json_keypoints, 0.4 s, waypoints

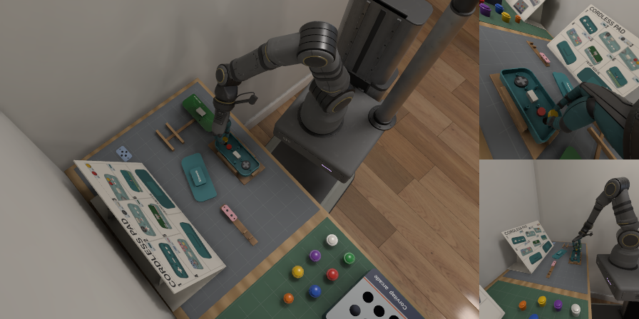R 309 -194 51, -2 17 -99, 99 15 1, 5, tips 13 26 105, 14 51 105, 6 37 53. Base. Camera 749 165 1275, -31 -21 -93, -61 79 3
{"arm": {"points": [311.3, -214.3, 169.7, 296.5, -195.9, 51.4, 321.3, -192.0, 51.5], "thumb": [13.2, 26.4, 104.6], "index": [13.8, 50.9, 105.4], "middle": [5.7, 37.4, 52.8]}, "base": [0.0, 0.0, 0.000]}

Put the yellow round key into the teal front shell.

{"arm": {"points": [310.9, -213.3, 153.9, 298.0, -194.5, 35.6, 317.8, -191.4, 35.7], "thumb": [14.1, 38.4, 101.2], "index": [15.4, 38.8, 101.4], "middle": [5.7, 37.4, 52.7]}, "base": [0.1, -0.2, 0.000]}
